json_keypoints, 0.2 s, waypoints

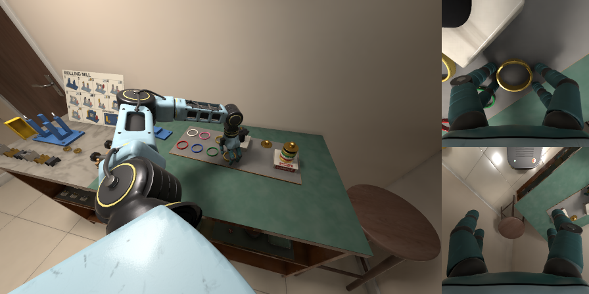R 395 -114 471, 0 0 -100, 0 100 0, 112, tips 19 -66 131, 19 66 131, -19 66 131, -19 -66 131. L 418 426 23, 0 0 -100, -15 -99 0, 59, tips 19 38 131, 19 -37 131, -19 -37 131, -19 38 131. Base. Head 54 44. Camera 102 68 537, 43 58 -69, 80 -59 0
{"right": {"points": [395.6, -114.0, 591.3, 395.4, -180.0, 471.5, 395.4, -48.3, 471.2], "thumb": [18.6, -65.8, 131.2], "index": [18.6, 65.7, 131.2], "middle": [-18.6, 65.7, 131.2], "ring": [-18.6, -65.7, 131.2]}, "left": {"points": [417.6, 425.9, 143.5, 411.9, 386.8, 23.5, 423.4, 465.1, 23.5], "thumb": [18.6, 37.9, 131.2], "index": [18.6, -37.3, 131.3], "middle": [-18.6, -37.3, 131.3], "ring": [-18.6, 37.9, 131.3]}, "base": [0.0, 0.0, 0.000], "head": [0.935, 0.762]}

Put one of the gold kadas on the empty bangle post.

{"right": {"points": [395.5, -114.0, 591.5, 395.4, -180.0, 471.5, 395.4, -48.3, 471.4]}, "left": {"points": [417.2, 426.7, 142.7, 411.6, 387.1, 22.8, 423.2, 466.1, 22.7], "thumb": [18.6, 38.4, 131.3], "index": [18.6, -37.7, 131.4], "middle": [-18.6, -37.7, 131.4], "ring": [-18.6, 38.3, 131.3]}, "base": [0.2, 0.1, -0.001]}
